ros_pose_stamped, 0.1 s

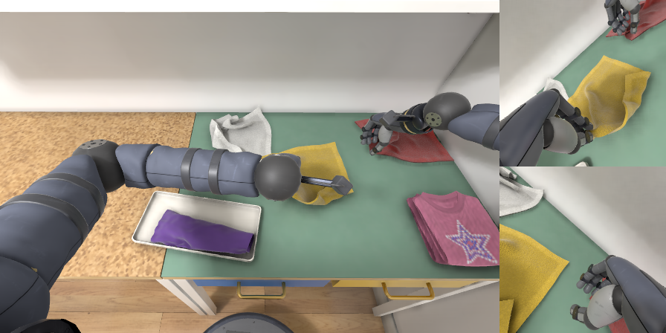R 622 -292 899, -5 6 -100, 97 25 -4, 26, tips 15 26 125, 21 68 126, 4 67 125, -13 68 122, -27 70 110. L 453 -60 908, 3 -7 -100, -99 13 -4, 0, tips 15 -37 125, 22 -50 125, 4 -50 126, -12 -47 121, -28 -49 109. Base. Head 5 52. Camera 125 6 1402, 61 5 -79, 9 -100 0
right_pose: {position: {x: 0.6223, y: -0.2920, z: 0.8986}, orientation: {x: -0.613, y: -0.789, z: -0.009, w: 0.040}}
right_gripper: {position: 0.0263}
right_thumb: {thumb_x: 0.0148, thumb_y: 0.0262, thumb_z: 0.1246}
right_index: {index_x: 0.0209, index_y: 0.0675, index_z: 0.1256}
right_middle: {middle_x: 0.0039, middle_y: 0.0675, middle_z: 0.1253}
right_ring: {ring_x: -0.0127, ring_y: 0.0675, ring_z: 0.1218}
right_little: {little_x: -0.0271, little_y: 0.0701, little_z: 0.1096}
left_pose: {position: {x: 0.4534, y: -0.0601, z: 0.9081}, orientation: {x: 0.659, y: -0.751, z: 0.037, w: 0.012}}
left_gripper: {position: 0.0000}
left_thumb: {thumb_x: 0.0146, thumb_y: -0.0367, thumb_z: 0.1253}
left_index: {index_x: 0.0225, index_y: -0.0497, index_z: 0.1255}
left_middle: {middle_x: 0.0040, middle_y: -0.0501, middle_z: 0.1259}
left_ring: {ring_x: -0.0125, ring_y: -0.0470, ring_z: 0.1214}
left_little: {little_x: -0.0277, little_y: -0.0489, little_z: 0.1092}
base: {forward: 0.0000, left: 0.0000, turn_left: 0.000}
head: {pan: 0.086, tilt: 0.906}

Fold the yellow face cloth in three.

right_pose: {position: {x: 0.6206, y: -0.2931, z: 0.9006}, orientation: {x: -0.613, y: -0.789, z: -0.013, w: 0.038}}
right_gripper: {position: 0.0265}
right_thumb: {thumb_x: 0.0149, thumb_y: 0.0260, thumb_z: 0.1246}
right_index: {index_x: 0.0209, index_y: 0.0676, index_z: 0.1256}
right_middle: {middle_x: 0.0040, middle_y: 0.0675, middle_z: 0.1253}
right_ring: {ring_x: -0.0127, ring_y: 0.0676, ring_z: 0.1218}
right_little: {little_x: -0.0271, little_y: 0.0703, little_z: 0.1096}
left_pose: {position: {x: 0.4544, y: -0.0611, z: 0.9146}, orientation: {x: 0.660, y: -0.751, z: 0.038, w: 0.015}}
left_thumb: {thumb_x: 0.0171, thumb_y: -0.0619, thumb_z: 0.1156}
left_index: {index_x: 0.0197, index_y: -0.0368, index_z: 0.1201}
left_middle: {middle_x: 0.0046, middle_y: -0.0432, middle_z: 0.1224}
left_ring: {ring_x: -0.0125, ring_y: -0.0468, ring_z: 0.1211}
base: {forward: -0.0002, left: 0.0000, turn_left: 0.000}
